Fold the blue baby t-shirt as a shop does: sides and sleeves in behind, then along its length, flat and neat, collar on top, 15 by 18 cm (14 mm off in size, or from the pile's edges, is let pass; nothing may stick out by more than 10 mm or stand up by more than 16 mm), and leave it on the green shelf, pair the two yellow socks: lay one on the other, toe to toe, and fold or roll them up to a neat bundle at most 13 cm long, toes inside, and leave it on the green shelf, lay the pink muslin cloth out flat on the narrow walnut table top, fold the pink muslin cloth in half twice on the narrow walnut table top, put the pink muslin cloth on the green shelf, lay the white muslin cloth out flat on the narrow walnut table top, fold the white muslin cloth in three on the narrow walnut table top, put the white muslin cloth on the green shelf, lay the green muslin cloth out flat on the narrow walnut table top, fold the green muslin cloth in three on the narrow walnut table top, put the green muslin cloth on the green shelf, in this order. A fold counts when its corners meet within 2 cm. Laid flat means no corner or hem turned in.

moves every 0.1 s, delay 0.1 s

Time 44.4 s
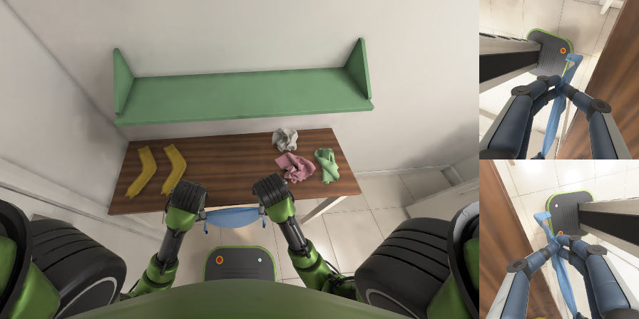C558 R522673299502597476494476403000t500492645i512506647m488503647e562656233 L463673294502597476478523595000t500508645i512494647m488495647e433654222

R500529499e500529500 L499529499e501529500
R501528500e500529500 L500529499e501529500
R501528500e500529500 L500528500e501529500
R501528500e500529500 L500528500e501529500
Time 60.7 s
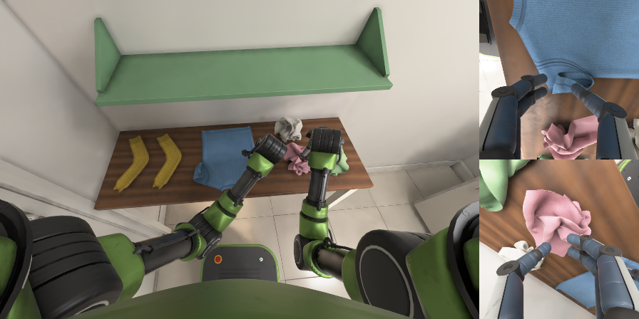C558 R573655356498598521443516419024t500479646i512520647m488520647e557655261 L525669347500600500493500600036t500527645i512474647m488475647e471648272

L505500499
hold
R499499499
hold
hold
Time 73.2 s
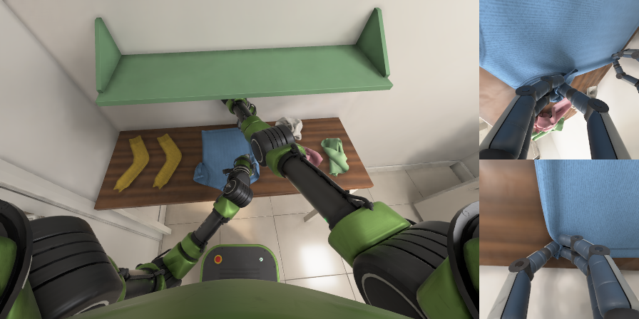C558 R509678407500600502402501478000t500492647i512507647m488507647e524601324 L512669348528578556485446583000t500506646i512499647m488496648e442656242

Ri500494500m500494500
Rt500503499i500496500m500496499
Rt500513494i500493496m500491495
Rt500522489i500486492m500485492
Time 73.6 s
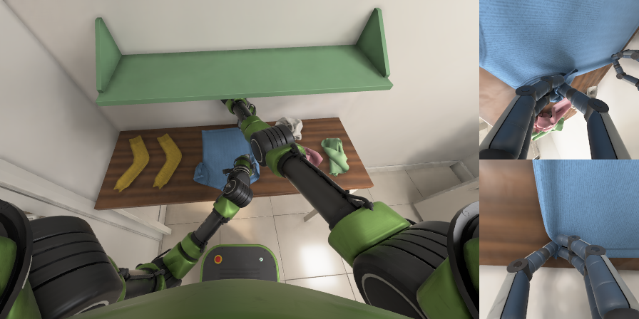C558 R507678408500600502402501478000t500490647i512504647m488504648e521601325 L510669349528578556486446583000t500506646i512499647m488496648e440656243

Rt500526485i500482489m500481489
R502502497i500482490m500482490
hold
hold
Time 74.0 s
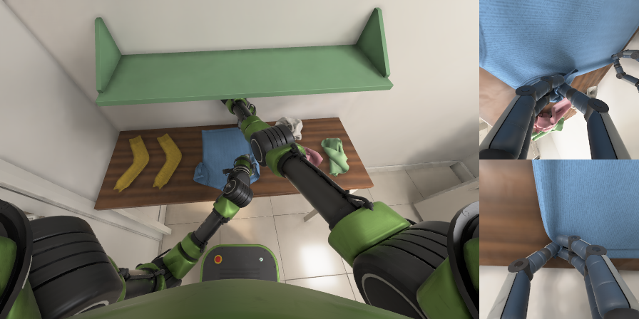C558 R509678407500600502402501478000t500493645i512504646m488503646e524602324 L512669348528578556485446583000t500506646i512499647m488496648e442656241

hold
hold
R502500497 L499499499
R501499497500500501500 L498498499
R501496498 L496496499
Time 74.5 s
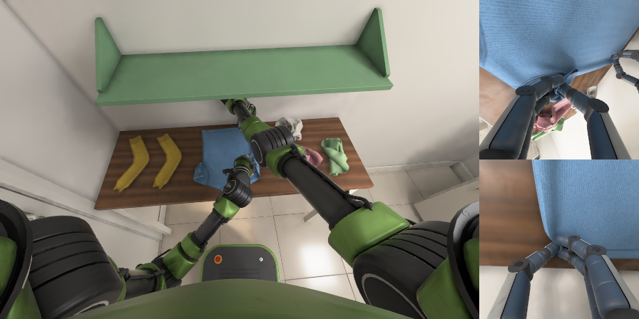C558 R509678407500600502402500478000t500493645i512504646m488503646e524603324 L512669348528578556485446583000t500506646i512499647m488496648e442656241

R500493498501501501500 L495494499
R499490498502501502500 L492492499
R498488498502501502500 L490491498
R497488498502501503500 L487491498
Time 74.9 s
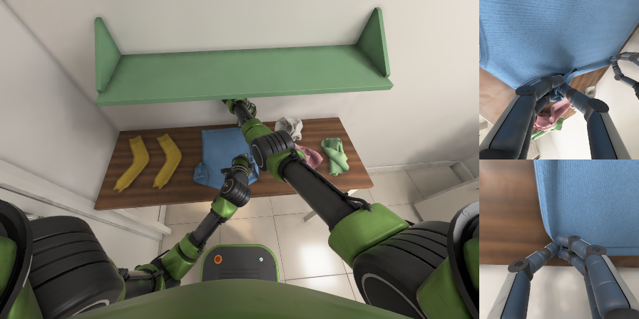C559 R508676407498600504402499479000t500493645i512504646m488503646e525607321 L510667348528578556485446583000t500506646i512499647m488496648e441656240

R497489498502501503500 L486492498
R495491498502501503500 L484494499
R494493498502501504500 L483495498
R493495498502501504500 L481497498
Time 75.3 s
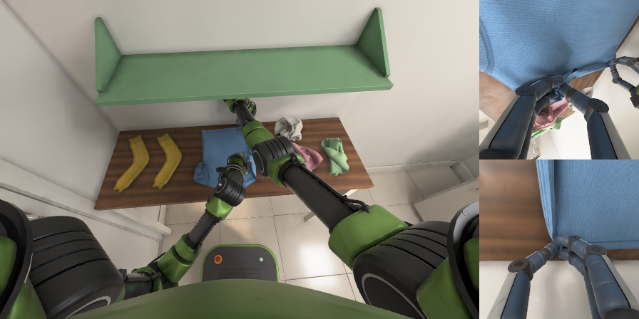C558 R507673407495600506402496480000t500493645i512504646m488503646e525610320 L505665348528578556485446583000t500506646i512499647m488496648e440655238

R492496498502502504500 L481497498
R491496498502502504500 L480498498
R491497498502502504500 L480498498
R491497498502501505500 L481498498
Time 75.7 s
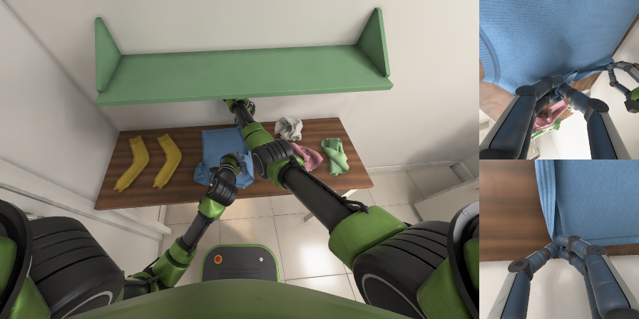C558 R504672407491599508402492482000t500493645i512504646m488503646e525611319 L499664347528578556485446583000t500506646i512499647m488495648e438655234

R491498498502501505500 L482499498
R492499498501501504500 L483500498
R492500498501502504500 L484502498499500500500
R492501498501502504500 L484504498497500500500
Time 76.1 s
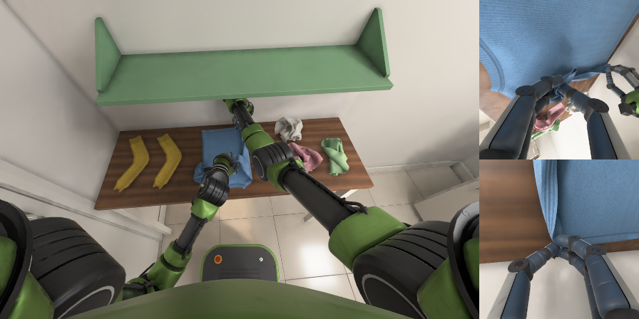C558 R501672406486599510402488483000t500493645i512504646m488503646e525613318 L493664347528578555485446583000t500506646i512499647m488495648e437654231

R492502498501502504500 L484507498
R492503498501502504500 L484509499496500500500
R492504498501502504500 L485511499
R492504498501502504500 L486512499497500500500
